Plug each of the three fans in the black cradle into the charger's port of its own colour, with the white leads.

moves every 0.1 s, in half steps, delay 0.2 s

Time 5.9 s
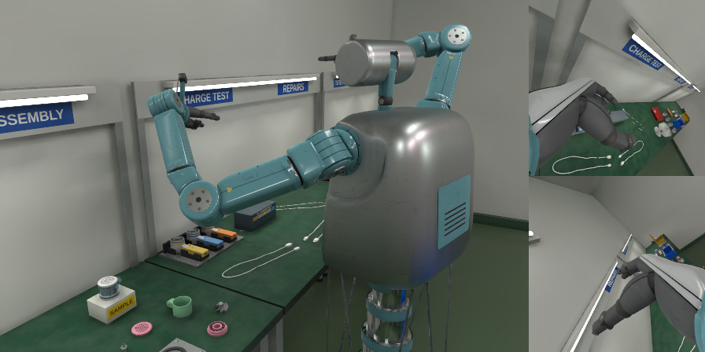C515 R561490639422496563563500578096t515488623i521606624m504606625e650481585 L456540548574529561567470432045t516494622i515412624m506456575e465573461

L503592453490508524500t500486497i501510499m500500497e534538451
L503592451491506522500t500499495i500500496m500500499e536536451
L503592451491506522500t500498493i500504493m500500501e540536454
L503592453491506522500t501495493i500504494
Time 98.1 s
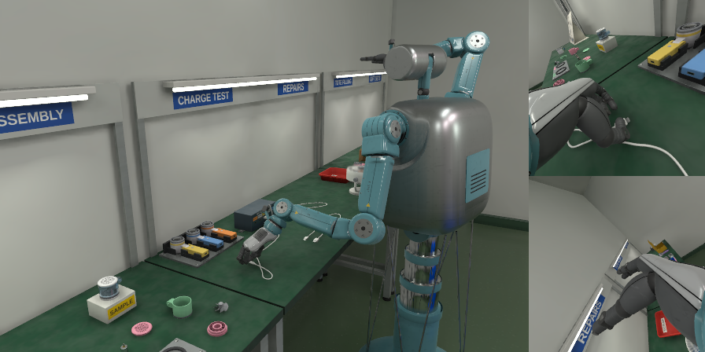C515 R617490718423496564564500577096t515488623i521606624m504606625e706481662 L482658559475594523569500573010t517471607i517435608m507457574e575616528

L494508492
L493506494
L495506495
L497508495t500501500
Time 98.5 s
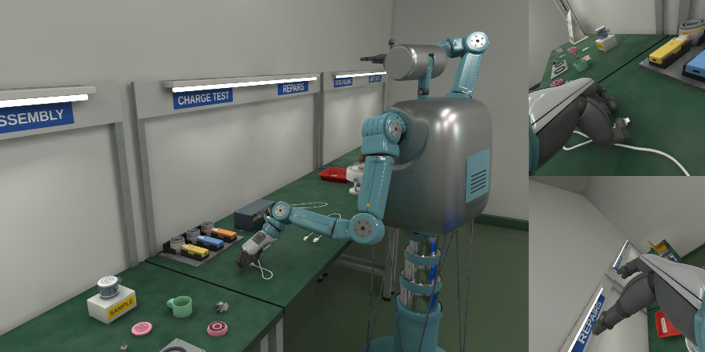C515 R617490718423496564564500577096t515488623i521606624m504606625e706481662 L481660557475594523569500573010t517471606i517435608m507457574e574615527

hold
L500506498500500500500
L500500500
L502494500t499501501
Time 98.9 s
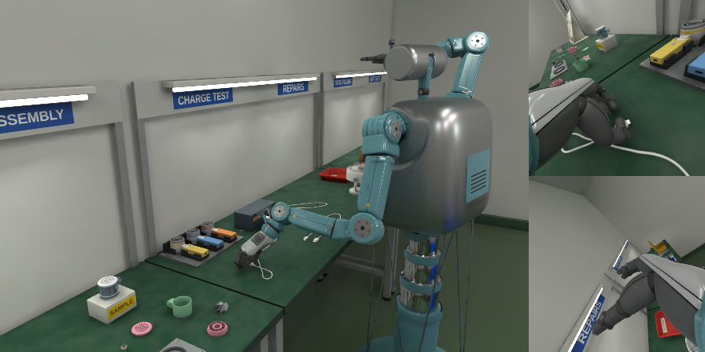C515 R617490718423496564564500577096t515488623i521606624m504606625e706481662 L481660557475594523569500573010t518471605i517435608m507457574e574615527

L509482498
L518474494
L531470491
L539472491t500499500
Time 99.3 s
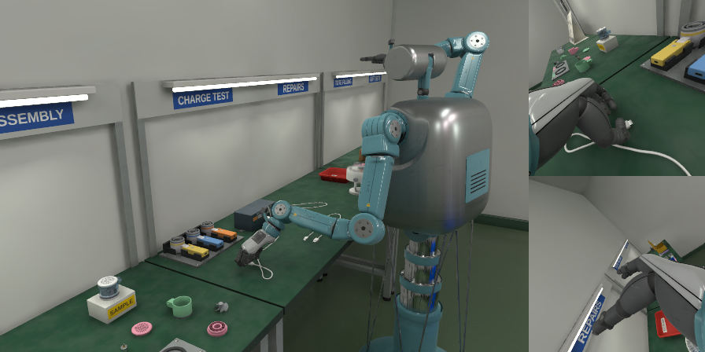C515 R617490718423496564564500577096t515488623i521606624m504606625e706481662 L482657556475594523569500573011t517472606i517435608m507457574e575615526

L535476490e526494477
L527482492
L514492495
L504498499
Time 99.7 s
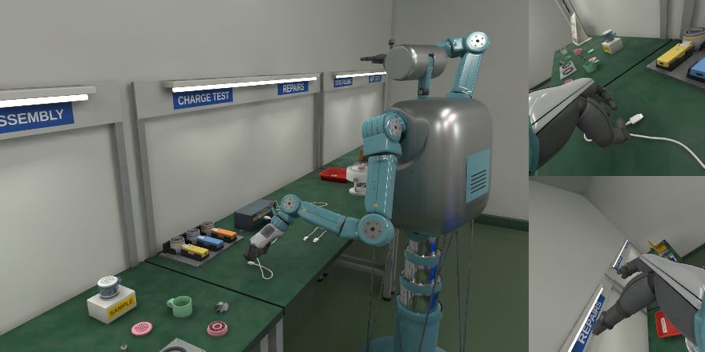C515 R617490718423496564564500577096t515488623i521606624m504606625e706481662 L490651554475594523569500573010t517471606i517435608m507457574e581614522

hold
hold
hold
hold
